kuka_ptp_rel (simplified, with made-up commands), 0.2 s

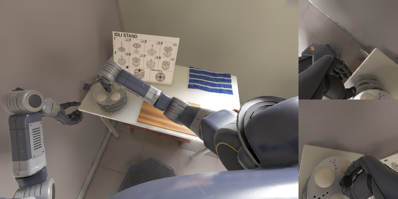R joints -5 44 -41 72 13 -72 24, 573 59 153, 1 0 -100, 93 36 1, 22, tips 13 28 124, 20 65 126, 3 65 125, -12 58 121, -27 60 109. L joints 49 30 -50 107 34 -109 149, 476 207 182, 56 -56 -61, 38 -48 79, 27, tips 15 -26 125, 21 -68 125, 4 -67 125, -12 -68 122, -28 -70 109. Torso joints 643. Base. Camera 97 -22 710, 50 -17 -85, -32 -95 0

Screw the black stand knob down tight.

R: PTP_REL {A1 -2.90, A2 0.37, A3 0.58, A4 -1.00, A5 -6.10, A6 -3.10, A7 10.15}
R: GRIP(7.6)
L: PTP_REL {A1 -0.05, A2 0.06, A3 0.02, A4 -0.10, A5 0.03, A6 0.04, A7 0.01}
L: GRIP(26.2)
